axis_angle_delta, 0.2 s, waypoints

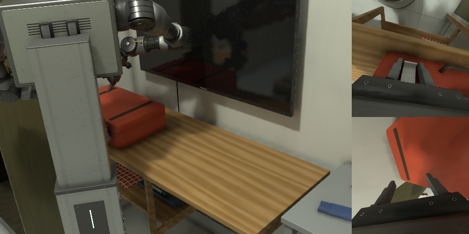R 544 -81 1006, 55 38 -74, -61 -43 -67, 80. L 346 -56 814, 24 -35 -90, 82 57 0, 41. Base. Camera -1388 -179 1727, 89 -11 -44, -16 -99 -7

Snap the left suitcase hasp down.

right position: 0.0 0.0 0.0
left position: 0.0 0.0 0.0; gripper: 3.8
base: 0.0 0.0 0.0
